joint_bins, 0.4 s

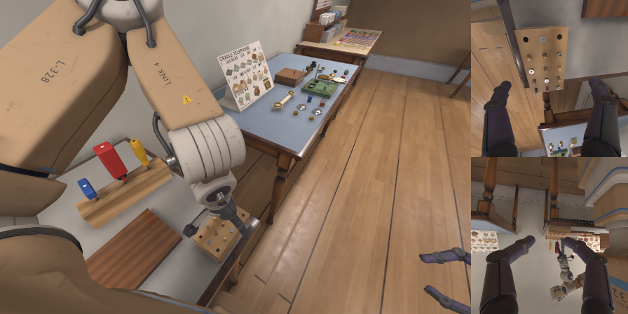R joints 81 69 -96 95 -43 45 -52, 371 -263 125, 0 85 -53, -100 0 0, 46, tips 0 -32 145, 0 31 146. L joints 120 9 -119 139 -66 -6 116, 294 184 105, 22 10 -97, 13 98 13, 126, tips 0 74 146, 0 -74 147. Torso joints 461. Base. Head 28 44. Camera 97 36 554, 63 34 -70, 47 -88 0

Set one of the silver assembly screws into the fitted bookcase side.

128 128 128 128 128 128 128 93 128 128 128 128 128 128 128 139 127 115 130 140 129 213 128 118 128 128 139 128 128 128 128 128 128 128
